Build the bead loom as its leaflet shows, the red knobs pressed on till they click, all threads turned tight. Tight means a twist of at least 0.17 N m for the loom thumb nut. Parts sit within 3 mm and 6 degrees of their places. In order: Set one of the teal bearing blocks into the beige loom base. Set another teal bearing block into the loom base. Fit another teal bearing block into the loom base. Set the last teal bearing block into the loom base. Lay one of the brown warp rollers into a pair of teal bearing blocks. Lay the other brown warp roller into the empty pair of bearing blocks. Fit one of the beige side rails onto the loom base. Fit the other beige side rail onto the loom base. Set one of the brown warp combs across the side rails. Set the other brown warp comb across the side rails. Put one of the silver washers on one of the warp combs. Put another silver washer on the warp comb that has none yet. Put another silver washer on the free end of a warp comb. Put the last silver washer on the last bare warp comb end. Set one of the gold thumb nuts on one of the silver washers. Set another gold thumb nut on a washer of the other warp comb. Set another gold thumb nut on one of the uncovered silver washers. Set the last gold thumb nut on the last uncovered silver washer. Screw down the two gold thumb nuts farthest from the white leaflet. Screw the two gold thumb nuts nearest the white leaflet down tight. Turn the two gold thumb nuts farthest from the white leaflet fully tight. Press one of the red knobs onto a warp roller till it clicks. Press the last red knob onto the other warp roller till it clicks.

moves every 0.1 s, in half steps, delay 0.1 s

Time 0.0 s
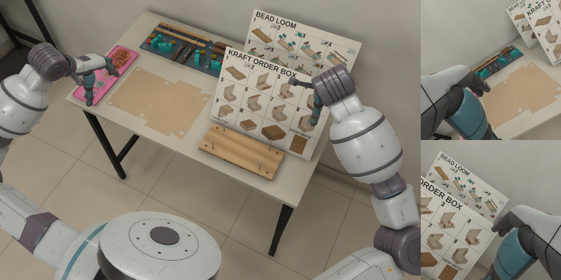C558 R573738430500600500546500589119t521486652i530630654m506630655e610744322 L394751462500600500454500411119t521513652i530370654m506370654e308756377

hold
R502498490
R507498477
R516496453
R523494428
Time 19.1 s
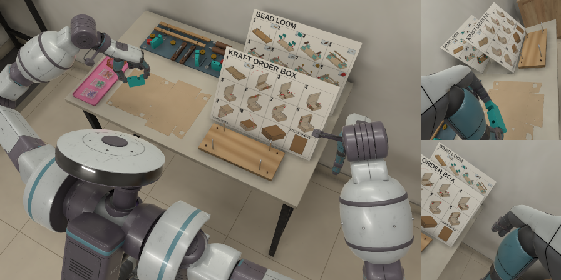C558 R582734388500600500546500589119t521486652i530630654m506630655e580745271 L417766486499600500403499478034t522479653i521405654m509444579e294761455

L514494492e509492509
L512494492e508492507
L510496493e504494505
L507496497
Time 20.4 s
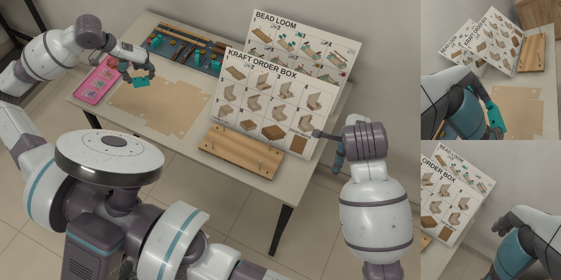C558 R581734387500600500546500589119t521486652i530630654m506630655e580745271 L423764482499600500402499480034t522479653i521405654m509444579e298760459

L596508461500516500500e588518564
L617510452500518500500e612522573
L621510448500520500500e622520570
L622508445500520500500e628516565
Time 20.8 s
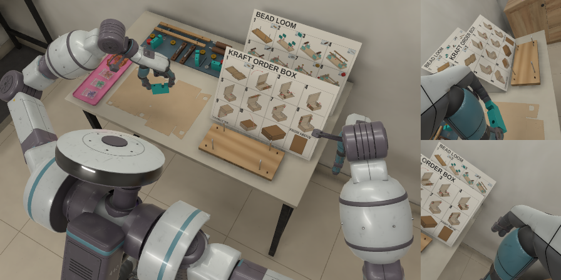C558 R582734388500600500546500589119t521486652i530630654m506630655e580745271 L443766474499600500400499491034t522479653i521405654m509444579e314763471

L623508447499520498500e630514555
L625508446499520498500t500481497i503520497e633512548
L625508446501520497500e635510538
L625510446501520497500e632508530
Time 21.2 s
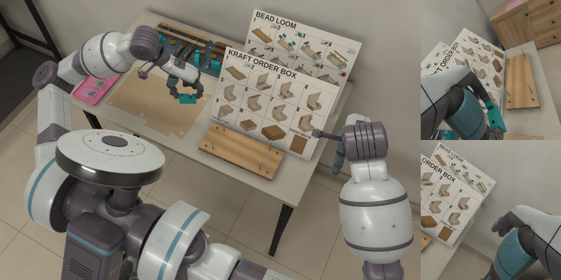C558 R582734388500600500546500589119t521486652i530630654m506630655e580745271 L469768463498600500400498505034t522479653i521405654m509444579e341766483

L622510445499522498500
L623508447499522498500
L623508447499520498500
L623510447501520497500
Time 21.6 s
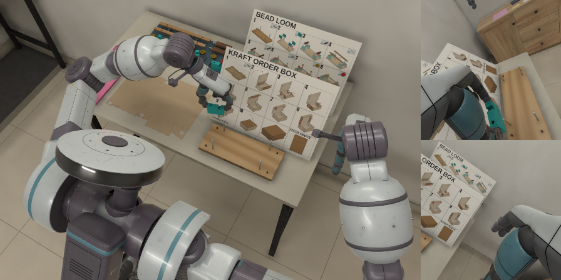C558 R582734388500600500546500589119t521486652i530630654m506630655e580745271 L494769452498600499402499520034t521479653i522405655m509444579e370767488

L623512447501520497500e626498492
L619514448499520498500e619498486
L613520454499518498500e609504479
L607530456499518498500e602512474
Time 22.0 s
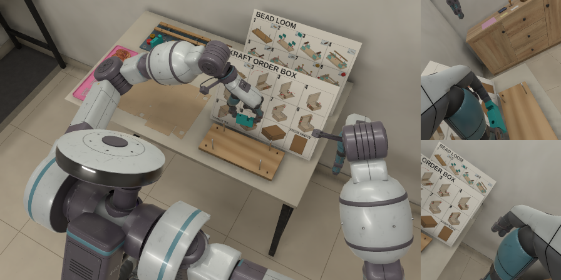C558 R582734388500600500546500589119t521486652i530630654m506630655e580745271 L516772443498600500405498533034t521479653i522405655m509444579e397766487

L600534459500516496500e592514472
L587536465501514497500e580516473
L573534472501512497500e564514476
L548528480499508498500
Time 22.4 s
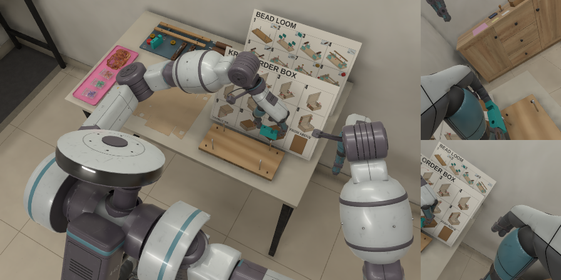C558 R582734388500600500546500589119t521486652i530630654m506630655e580745271 L539779433498600500410499545034t521479653i522405655m509444579e417768481

L525518491499504498500
L508508499
L501502502
hold
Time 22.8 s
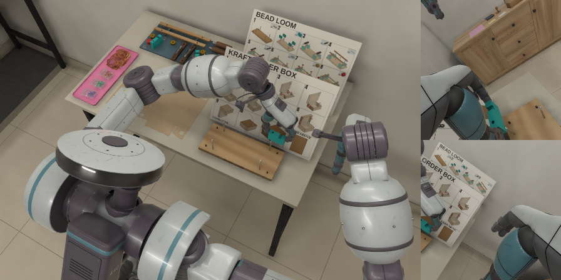C558 R581734388500600500546500589119t521486652i530630654m506630655e580745271 L544782431499600500412499547034t521479653i522405655m509444579e424770479

L498500501499500498500
hold
L499502498499498498500
L498504496500496500500
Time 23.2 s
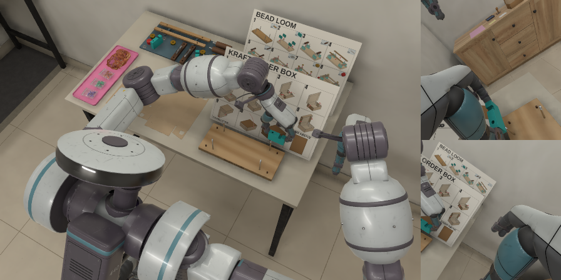C558 R582734388500600500546500589119t521486652i530630654m506630655e580745271 L543782431500600499412500547034t521479653i522405655m509444579e423770479

L498506496500496500500t502481497i502519497
L499506498
L499508498
L500510500
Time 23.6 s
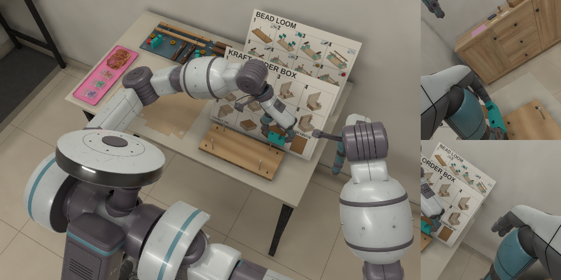C558 R582734388500600500546500589119t521486652i530630654m506630655e580745271 L543783430500600499411500545034t521479653i521405654m509444579e422771479

L500510500
hold
hold
L500500500
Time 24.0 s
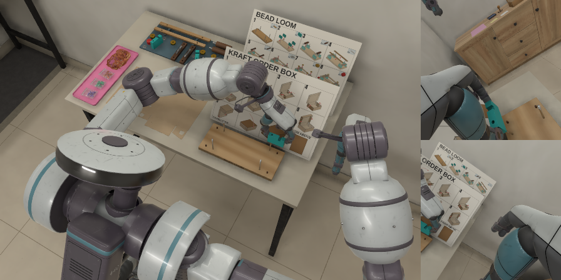C558 R582734388500600500546500589119t521486652i530630654m506630655e580745271 L543785430500600499411500545034t522479653i521405654m509444579e422772479

hold
L500506500
L502522499
L502538499
L502554499
L502556499
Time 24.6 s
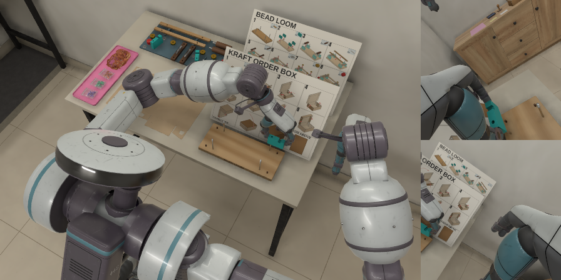C558 R582734387500600500546500589119t521486652i530630654m506630655e580745271 L543789430500600499411500545034t522479653i521405654m509444579e422775479

L502554499500502500500
L500540500t501488499i501512499e493516499
L500530500t500498500i500502500
L500516500t500501500i500499500
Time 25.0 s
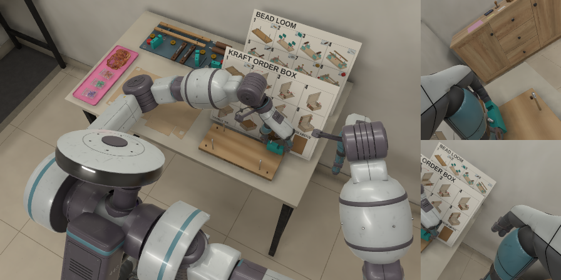C558 R581734388500600500546500589119t521486652i530630654m506630655e580745271 L544799430500600499411500546035t522480653i521405655m509444579e420781478

L500508500
Lt500500499i500499500
Lt500501500i500499500
Lt500504500i500496500
Lt499507500i500494500m500501506
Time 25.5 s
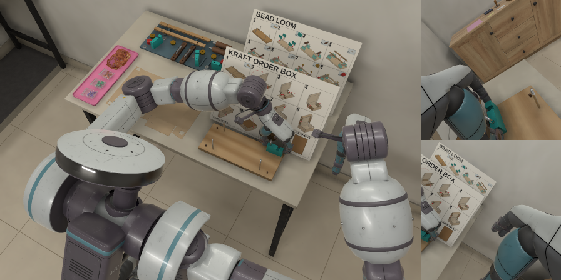C558 R582734388500600500546500589119t521486652i530630654m506630655e580745271 L544802430500600499411500546038t522482653i521403655m509444579e419782478

Lt499505500m500502509
Lt499502500m500502509
Lm500500507
Lt500499500m500499505
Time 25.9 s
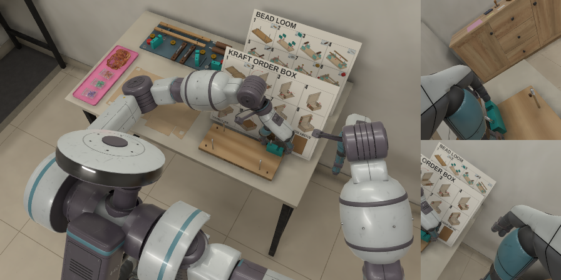C558 R582734388500600500546500589119t521486652i530630654m506630655e580745271 L544802430500600499411500546046t521488653i521397655m509446586e419782478

L500492500
L500476500
L496452502500498500500t500496500i500503500
L490426502500494500500t500492500i500507500
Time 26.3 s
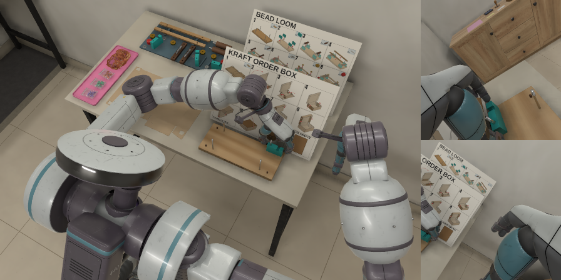C558 R582734388500600500546500589119t521486652i530630654m506630655e580745271 L544800430500600499411500546046t521487653i521397655m509446592e420781478

L468420508500492500500t500490500i500510500
L439434516502490499500t500489500i501511500e453464523
L407460527500490500500t500490500i501511500e417480531
L383482537500490500500t500491500i501510500
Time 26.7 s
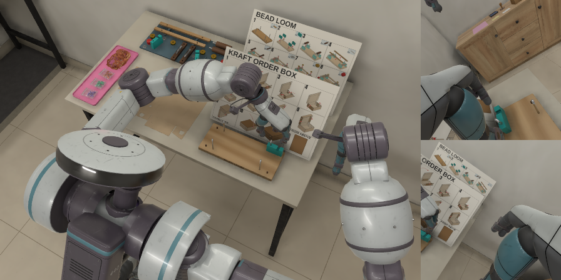C558 R582734387500600500546500589119t521486652i530630654m506630655e580745271 L538786432500600500409500541030t521477653i522407655m509445592e416773481

L371498545499488503500t500493500i500505500
L369502550499488503500t500498500i500504500
L371502556501490502500t500501500i500501500e362508514
L374502561501490502500t501497499i501506499m500500499e358504507
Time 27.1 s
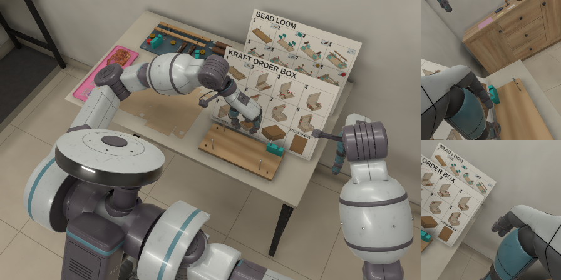C558 R582734388500600500546500589119t521486652i530630654m506630655e580745271 L513783440501600500406501534017t521468653i523416655m509445592e391774486

L377500568499490503500t500499500i500501500m500500501e361502499
L382502575499490503500t500498500i500502500e366502490
L389502585499488503500t501492498i501507498m500500498e372498483
L398500594499488503500t500499500i500499500m499500500e378494478
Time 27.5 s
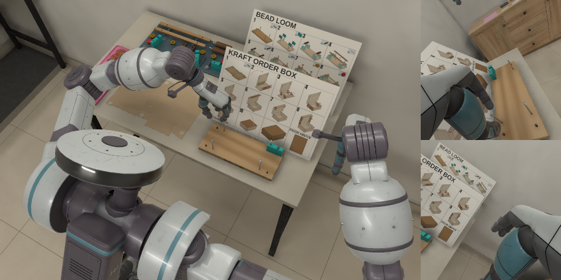C558 R582734387500600500546500589119t521486652i530630654m506630655e580745271 L490783451501600500404501528014t521467653i523419655m509446593e363775486

L406502604499490503500m500500501e393494476
L418506611500490500500e410494475
L433514618501488502500
L447516625501488502500
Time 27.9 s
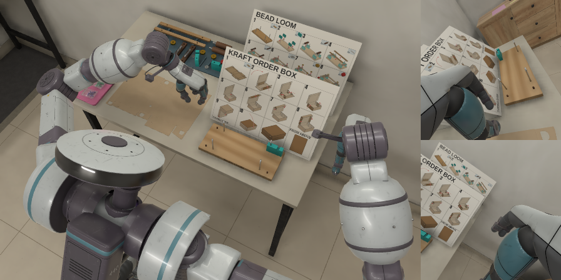C558 R581734387500600500546500589119t521486652i530630654m506630655e580745271 L468784474501600500402501519013t521466653i523419655m509446593e340775481

L462520629501488502500
L475522634501490502500
L489524637501490502500e513498505
L504522636503488501500e532496512
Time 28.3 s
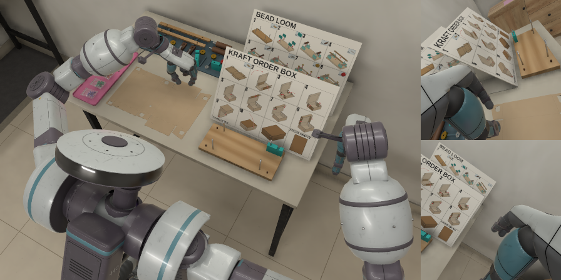C558 R581734387500600500546500589119t521486652i530630654m506630655e580745271 L459787500500600500401500511013t521466653i523418655m509446593e333775479

L517522635503488501500e548496518
L527524633503488501500
L534522625503490501500
L538520614504490498500
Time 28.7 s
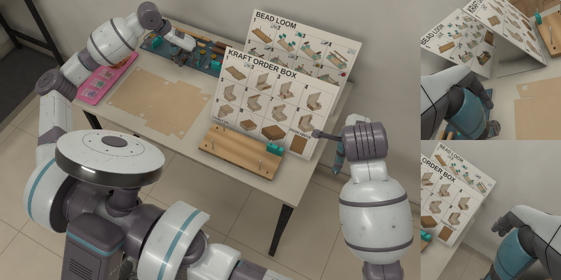C558 R581734387500600500546500589119t521486652i530630654m506630655e580745271 L461792528499600499400499504013t521466653i523418655m509446593e343775482

L535516592504492500500
L527510565504492500500
L518504536e525488506
L508502514
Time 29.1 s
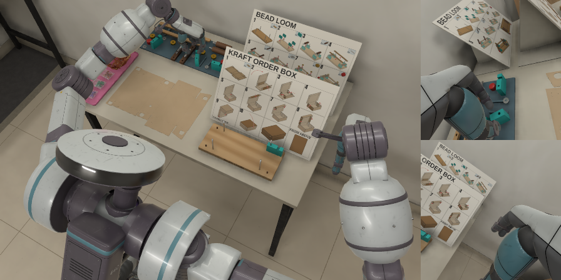C558 R582734388500600500546500589119t521486652i530630654m506630655e580745271 L466795546499600499400499499013t521466653i523418655m509446593e356774485

hold
L502500499
hold
hold
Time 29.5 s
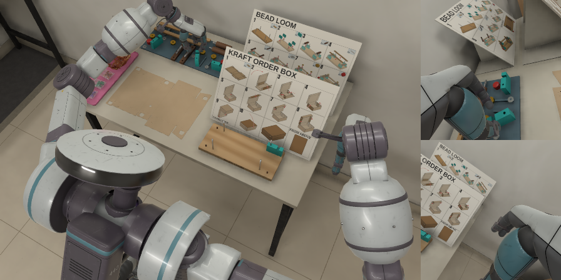C558 R581734388500600500546500589119t521486652i530630654m506630655e580745271 L467796549499600500400499497013t521466653i523418655m509445593e357773486

hold
L502498499
hold
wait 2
L504512500
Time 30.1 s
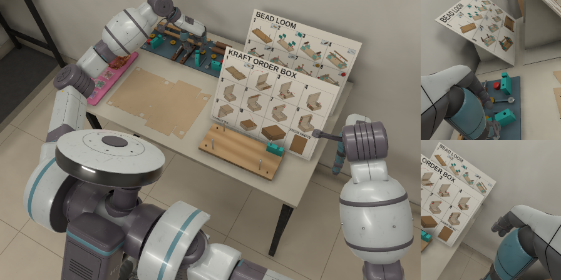C558 R582734388500600500546500589119t521486652i530630654m506630655e580745271 L468796549499600501400499497013t521466653i523418655m509446593e357773486

L506526499
L506542499
L506546499t500499500i500501500
L504536498t500495500i500504500
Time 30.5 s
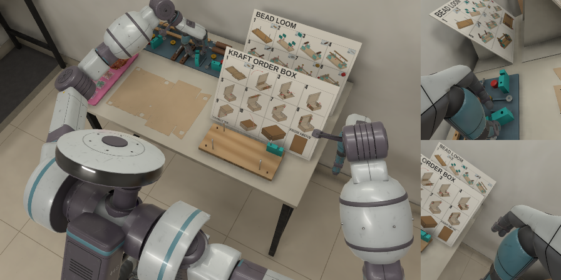C558 R582734388500600500546500589119t521486652i530630654m506630655e580745271 L469802549499600501400499497013t521466653i523418655m509445593e358775485

L502520499
L500508500500502500500i501504500
Lt500497500i501504500
Lt500497500i501504500
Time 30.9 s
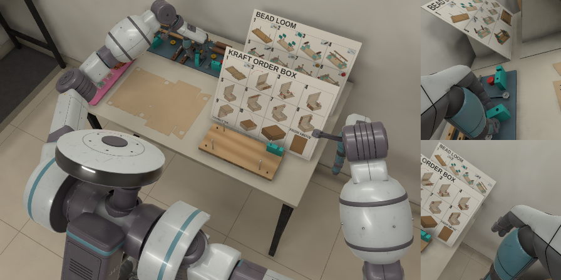C558 R582734387500600500546500589119t521486652i530630654m506630655e580745271 L469806549499600501400499498007t521461653i524423655m509446593e358778485

Lt500497500i500504500
Lt500501500i500504500
Lt500495498i500505498m500500498
Lt501487496i502511496m500501496
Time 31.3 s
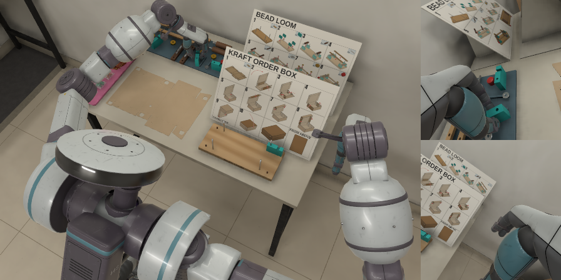C558 R582734388500600500546500589119t521486652i530630654m506630655e580745271 L469806549499600501400499498004t521461653i524427655m509446593e358778485

Lt502481494i503516494
Lm500500496
Lm500500496
L498500501m500500496
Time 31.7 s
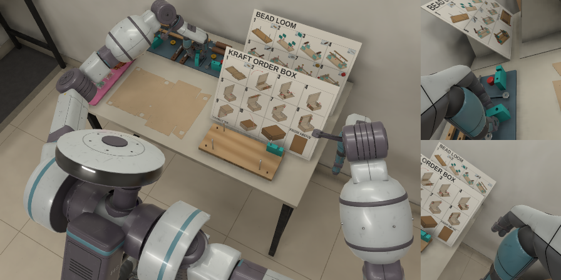C558 R582734388500600500546500589119t521486652i530630654m506630655e580745271 L469806549499600501400499498001t521458652i525427654m509446589e358778485

Lm500500496
hold
Lm500500496
hold
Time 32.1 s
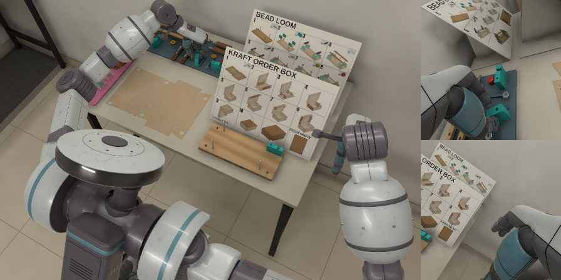C558 R582734388500600500546500589119t521486652i530630654m506630655e580745271 L469806549499600501400499498001t521458652i525427654m509446584e358778485

Lm500500497
L499494498500498500500m500499498
L499482494
L496460482500492500500
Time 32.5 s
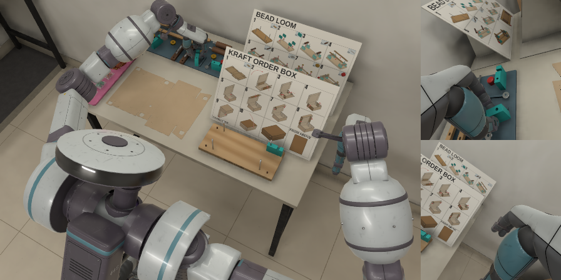C558 R582734388500600500546500589119t521486652i530630654m506630655e580745271 L469806549499600500400499497001t521458652i525427654m509445580e358778485

L495436465500484500500
L493414446500474500500e458466499
L492400429500466500500e451458498
L492402414499462498500e452462495
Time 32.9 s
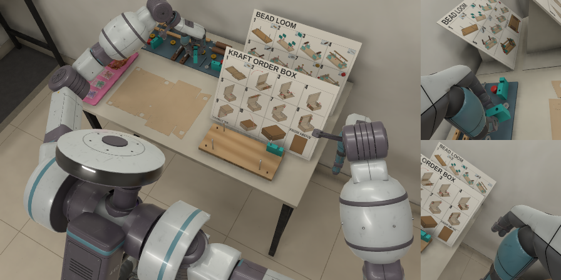C558 R582734388500600500546500589119t521486652i530630654m506630655e580745271 L468794542499600501401499487001t521458652i525427654m509445580e352774485

L493416402497462499500e455468494
L493442391498460501500
L497470381498460501500
L503488371498460501500
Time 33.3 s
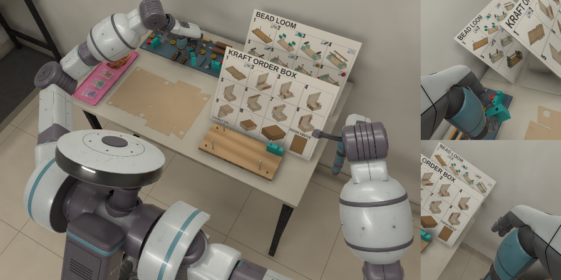C558 R582734388500600500546500589119t521486652i530630654m506630655e580745271 L467776520499600501410500457001t521458652i525427654m509445580e343767483

L507498365498460501500
L514500364498460501500e519488507
L523502365498462501500e541486514
L536500370498462501500
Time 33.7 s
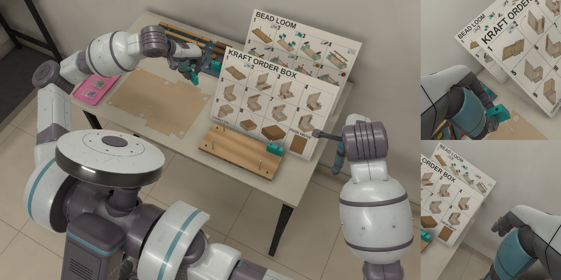C558 R581734388500600500546500589119t521486652i530630654m506630655e580745271 L468775493500600501426501433001t521458652i525427654m509445580e342765483

L549502375498460501500e611480527
L564504384498460501500e622440526
L576510396499460503500e628394521
L579518416499464503500e625380510
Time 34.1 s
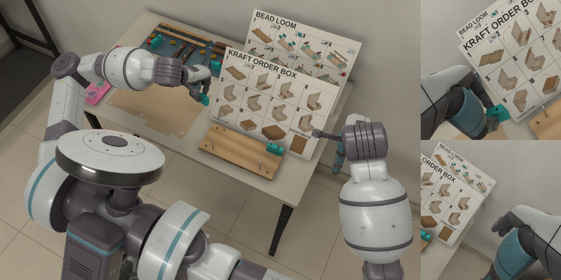C558 R582734388500600500546500589119t521486652i530630654m506630655e580745271 L479775468501600501447501415001t521458652i525427654m509445580e360760488

L571532439499470503500e607400500
L554534465498478501500e575428495
L531528482498486501500e544458496
L513518494e519484498
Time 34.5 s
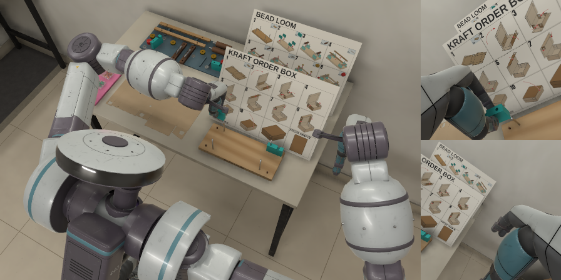C558 R582734387500600500546500589119t521486652i530630654m506630655e580745271 L492782457499600500465500406001t521458652i525427654m509445580e382739489

Le504498500
L500500500499500498500
hold
L500500500
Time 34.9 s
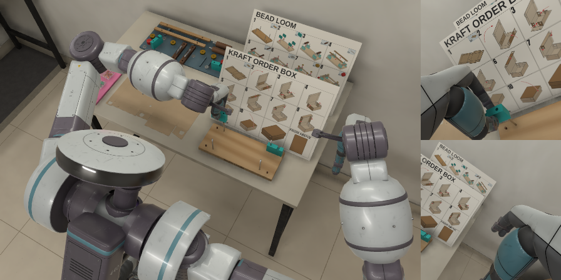C558 R582734388500600500546500589119t521486652i530630654m506630655e580745272 L493783456500600500466500406001t521458652i525427654m509445580e384737489

L500502500502498499500e501488497
L500502500505496498500t503484495m500499499e503480497
L500502500505496498500e502470495
Re501504502 L500506500504498498500e501474497
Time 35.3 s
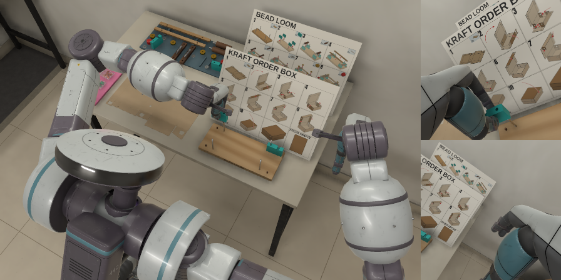C558 R582734388500600500546500589119t521486652i530630654m506630655e580744271 L493783456501600502468502405002t521458652i525427654m509444579e384735488

L501504502502498499500e501482497
L498510501e502498499
L501508502
L500506500
